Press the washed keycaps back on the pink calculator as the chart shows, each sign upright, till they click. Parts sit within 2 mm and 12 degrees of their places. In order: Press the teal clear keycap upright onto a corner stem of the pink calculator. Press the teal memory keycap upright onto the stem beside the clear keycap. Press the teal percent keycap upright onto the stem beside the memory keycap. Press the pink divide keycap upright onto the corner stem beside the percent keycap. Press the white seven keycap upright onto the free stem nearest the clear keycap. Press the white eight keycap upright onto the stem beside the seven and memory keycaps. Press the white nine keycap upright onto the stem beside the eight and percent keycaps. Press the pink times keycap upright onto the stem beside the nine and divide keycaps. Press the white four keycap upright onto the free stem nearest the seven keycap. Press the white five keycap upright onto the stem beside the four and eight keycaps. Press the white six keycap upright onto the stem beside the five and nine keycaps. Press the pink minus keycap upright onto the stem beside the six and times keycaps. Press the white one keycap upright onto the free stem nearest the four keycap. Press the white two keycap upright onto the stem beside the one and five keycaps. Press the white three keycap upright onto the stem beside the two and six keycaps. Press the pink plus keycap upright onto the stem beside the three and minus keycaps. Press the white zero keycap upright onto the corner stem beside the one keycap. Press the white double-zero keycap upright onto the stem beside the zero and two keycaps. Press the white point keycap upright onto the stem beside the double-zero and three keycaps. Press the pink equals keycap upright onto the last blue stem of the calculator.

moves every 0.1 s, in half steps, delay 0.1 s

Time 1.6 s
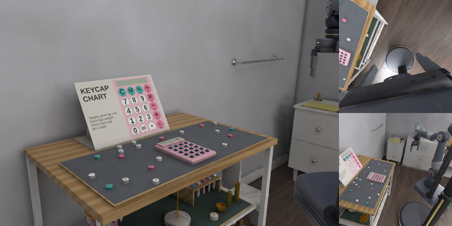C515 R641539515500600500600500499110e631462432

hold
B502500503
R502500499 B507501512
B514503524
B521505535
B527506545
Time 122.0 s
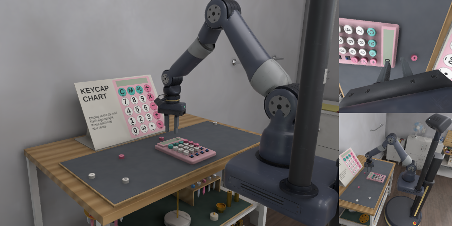C515 R500606556500600500406501535030e543486511

R456510554501438502500
R471506539501456502500
R483504523501474502500
R494500510501488502500
hold
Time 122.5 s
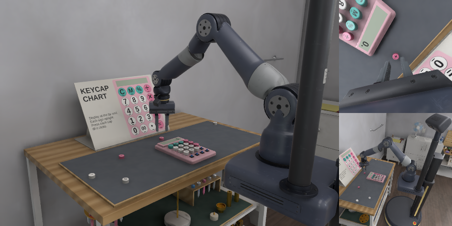C515 R491609567500600499400500492030e537497518

hold
hold
R502500499
hold
R501500497
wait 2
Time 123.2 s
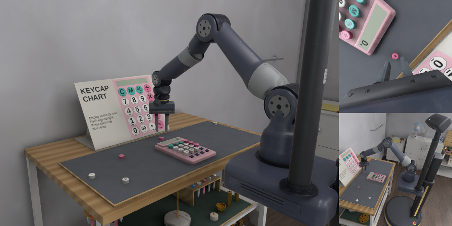C515 R491609567500600500400500492030e537498518

hold
R502510499
R502524499
R502534499
R500536500
R502528499
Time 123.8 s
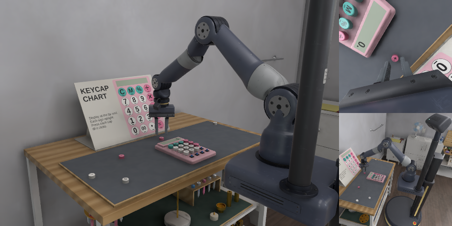C515 R491615567500600500400500492030e535502520

R502516499500500500470
R502508499
hold
hold
R502496499
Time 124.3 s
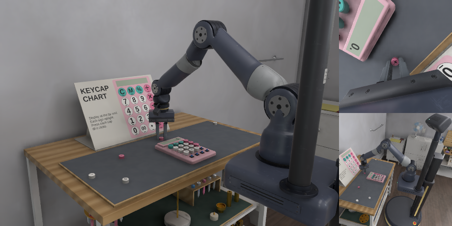C515 R491618567500600500400500492020e535503521

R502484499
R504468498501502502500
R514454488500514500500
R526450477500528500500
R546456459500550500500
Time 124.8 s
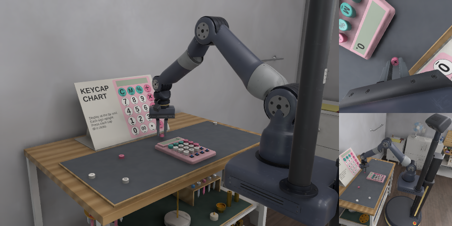C515 R492613566500600500400500496020e537499518

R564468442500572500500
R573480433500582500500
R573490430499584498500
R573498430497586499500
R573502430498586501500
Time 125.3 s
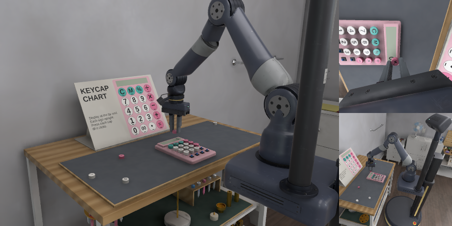C515 R510605549500600500423500564020e549481507

R574502432500586500500
R573502433499584498500
R565504439499574498500
R554504450500562500500
R538502465498544501500
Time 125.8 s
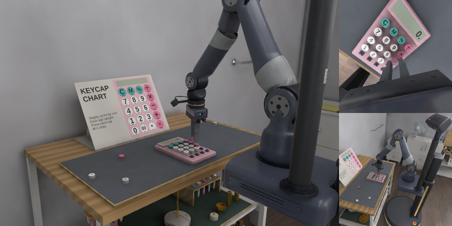C515 R528606532500600500487500599020e557473499

R522500479498526501500
R510502490500512500500
R504500498
hold
hold
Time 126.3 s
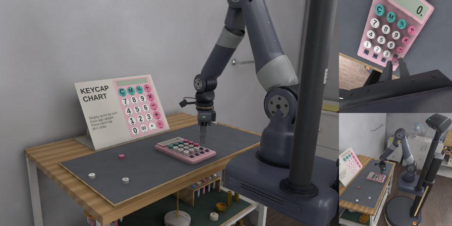C515 R532606528500600500505500600020e558472498

hold
hold
hold
R500498500
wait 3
R501510502
R501520502
R500522500
R500520500
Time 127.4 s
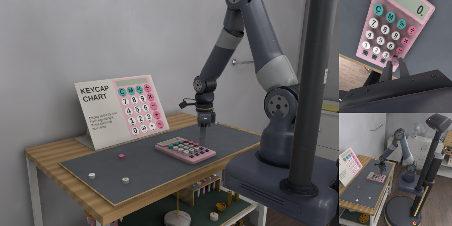C515 R532608528500600500504500600020e557473500

R502516499
R502516499
R502516499
R500518500
R500516500
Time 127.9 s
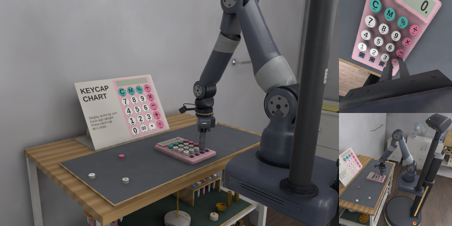C515 R532613528500600500505500600020e554476503

hold
hold
hold
R500506500
R500502500499502498510
R500500500499502498506
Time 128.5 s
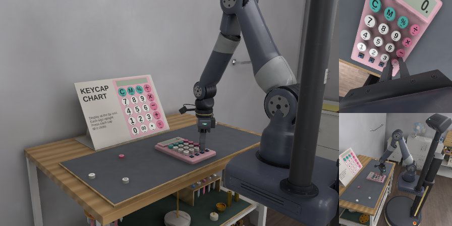C515 R532613528500600500505500600025e554476503

R500500500500500500500
hold
R503496501
R503484501
R499472498500500500504
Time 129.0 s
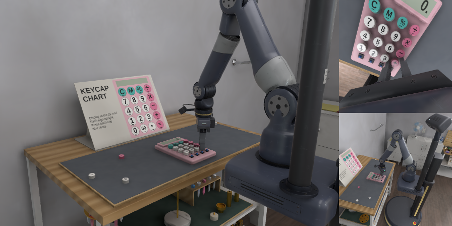C515 R532613528500600500505500600026e554476503

R488470486
R472472474
R449480453
R429486437
R416490425
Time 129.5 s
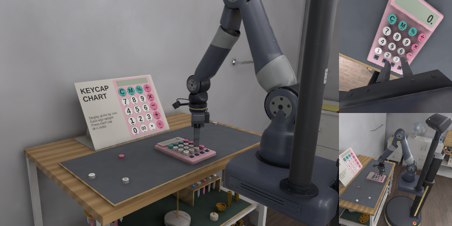C515 R521606519501600500505500600030e552472493

R415494424
R414498422498498501500
R414500422
R414500422
R413500425
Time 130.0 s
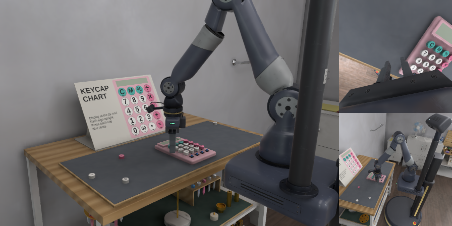C515 R498605498501600500504499600030e541475481

R412502423
R415504424
R415506424
R417510427
R425510434
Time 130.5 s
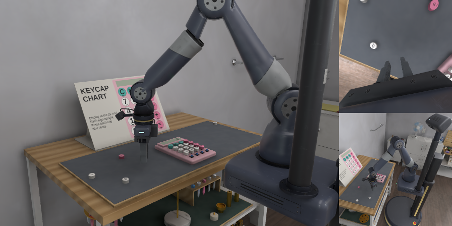C515 R476606479501600500504500600030e531480473

R441510446
R458508461
R474504478
R490500490
hold
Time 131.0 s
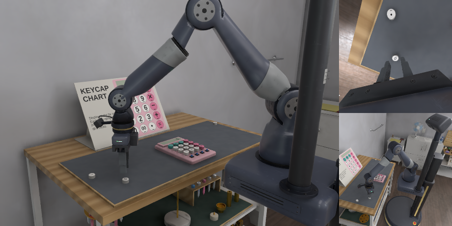C515 R463609467501600500504500600030e522488466

hold
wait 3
R504498503
hold
hold
hold
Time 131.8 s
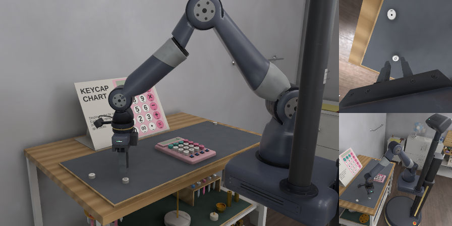C515 R463609468500600500504500600030e522488466

R502512499
R502526499500498500500
R502534499
R501536502
R501528502
R503518501501500502470
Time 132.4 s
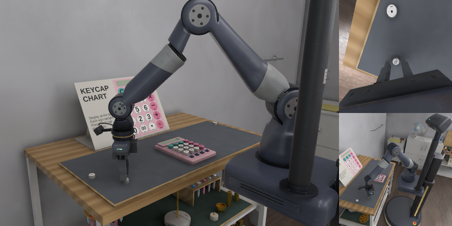C515 R463617468501600500503500600030e518492466

R502506499
hold
hold
R503496501
R503484501
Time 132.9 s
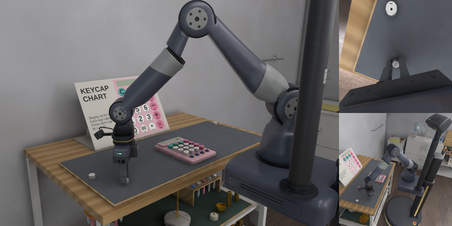C515 R463618467500600500503500600020e517493466

R504468503500502500500
R511456508500516500500
R524452514500534500500
R540456528498560501500
R556466540497584499500
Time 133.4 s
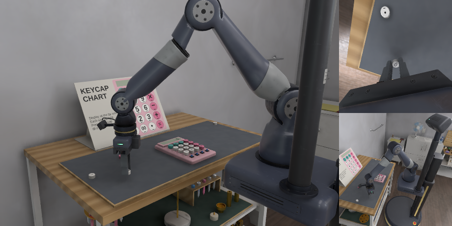C515 R467609470500600500521500598020e525485468

R565480544499598498500
R565492544502600499500
R565496544500600500500
R566498546500602500500
R566500546500602500500
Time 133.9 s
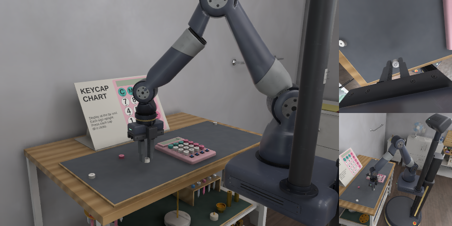C515 R484605482500600500591500542020e535477474

R566500546500602500500
R566498546500602500500
R566498546500602500500
R568500545502602499500
R566502546502602499500
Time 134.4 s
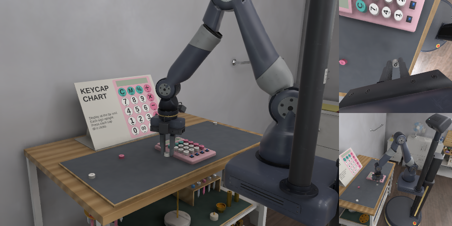C515 R499605493500600500591500458020e542473479

R566502546500600500500
R565502544500600500500
R558502539500588500500
R547504531500572500500
R533504523499550498500
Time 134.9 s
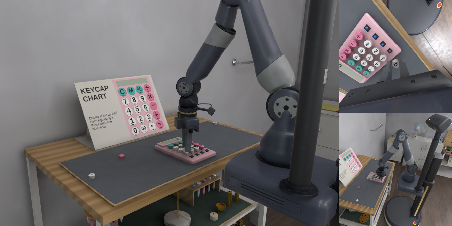C515 R516606505500600500522500402020e550471486

R519502514501530497500
R508500507502514499500
hold
hold
hold
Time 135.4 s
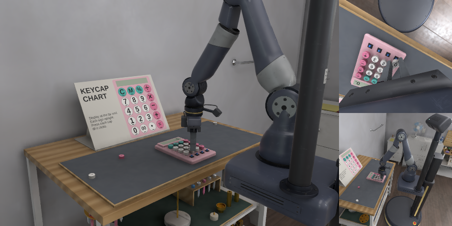C515 R521606508500600500495500400020e552471488

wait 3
R502508499
R502518499500498500500
R502522499
R500520500
R502516499
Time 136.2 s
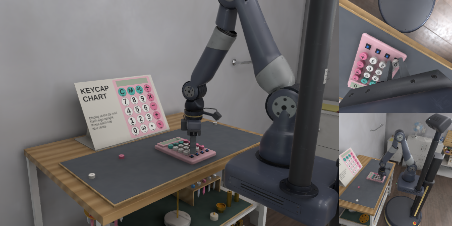C515 R521610508500600500496500400020e548473490

R500514500
R500516500
R502518499
R500516500
hold
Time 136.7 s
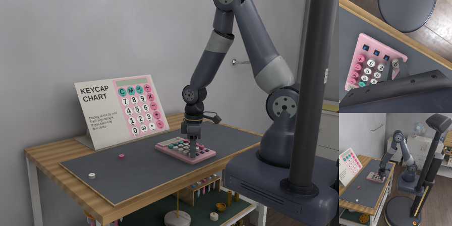C515 R521613508500600500496500400020e546474491

hold
hold
R502506499
R502502499500498500510
R502500499500498500506
hold
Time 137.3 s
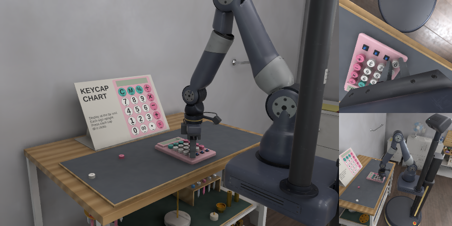C515 R521613508500600500497500400026e546475491

hold
R501496502
R501486502
R502472504500500500504
R509468516500490500500
R514472538500476500500
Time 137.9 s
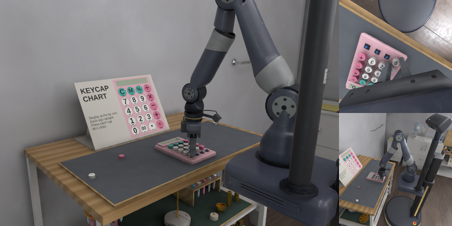C515 R521610508500600500497500400026e548473490

R524480573500458500500
R533486601500442500500
R539492613500432500500
R539496618500428500500
R539498618502428499500
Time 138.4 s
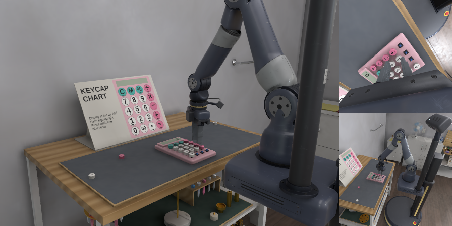C515 R529605532500600500545500411030e558473501

R540498619502428499500
R540500619502428499500
R539500618502428499500
R539500618502428499500
R539498618502428499500
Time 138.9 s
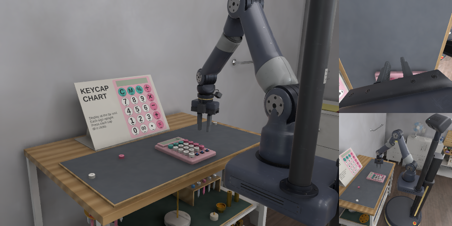C515 R539605564500600500591500459030e563481517

R540498619502428499500
R539500618502430499500
R539502618502428499500
R538504618502428499500
R538506618502428499500
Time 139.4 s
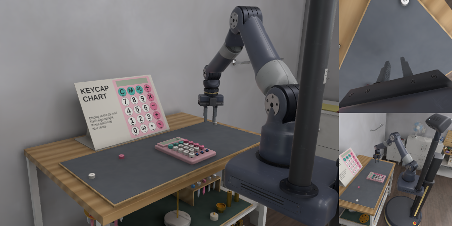C515 R550605597500600500597500525030e569496534

R537508612500430500500
R535510602500438500500
R528510585502448499500
R518506558503464501500
R512504534503478501500
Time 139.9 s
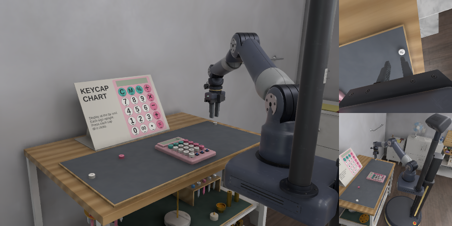C515 R558608624500600499568501573030e573518548

R506502515
R499500503502498499500
R499498498
hold
hold
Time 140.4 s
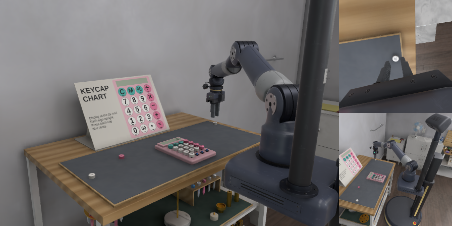C515 R559609627500600500563500577030e573521549

hold
hold
R498496496
hold
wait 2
R501512497
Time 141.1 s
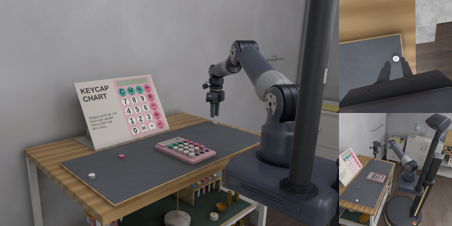C515 R559609627500600500563500577030e573520548

R501526497
R501536497
R502536499
R502528499
R502518499500498500470
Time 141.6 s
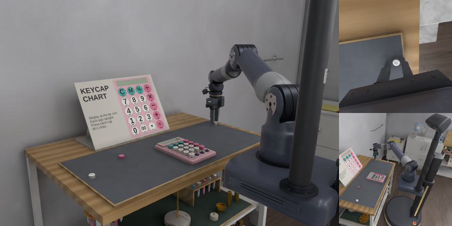C515 R559617627500600500563500577030e573525550

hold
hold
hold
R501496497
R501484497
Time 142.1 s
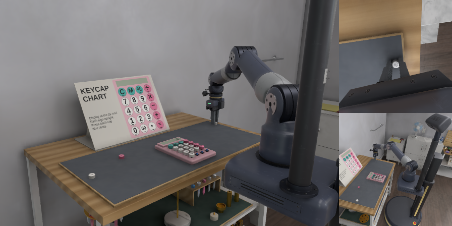C515 R559618627500600500563500578020e573526550

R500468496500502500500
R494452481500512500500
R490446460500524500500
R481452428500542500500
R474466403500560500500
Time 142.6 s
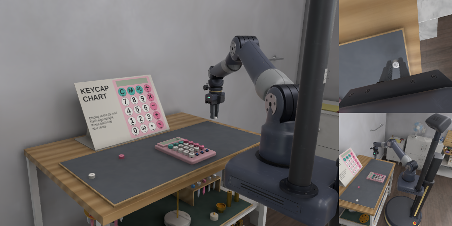C515 R557608619500600500576500565020e572510544

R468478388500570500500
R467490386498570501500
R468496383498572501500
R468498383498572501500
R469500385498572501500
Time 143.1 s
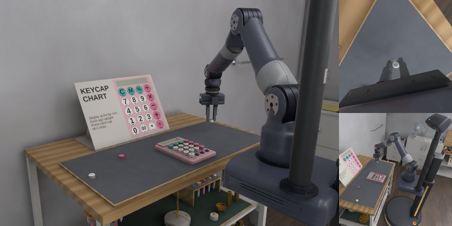C515 R548605588500600500600500504020e567489527

R469500385498574501500
R469500385500572500500
R468500383500572500500
R467500386498572501500
R468498388498574501500
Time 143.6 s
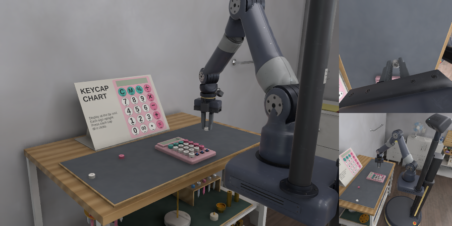C515 R540605560500600501584500446020e564479515

R470500387498572501500
R469502385498572501500
R468502388500572500500
R470502391500570500500
R474504403499562503500
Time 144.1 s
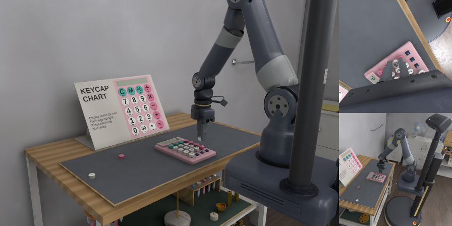C515 R530605526501600501525500403020e557471496

R477504421499552503500
R484502445498536501500
R491500466498522501500
R497500486498512501500
hold
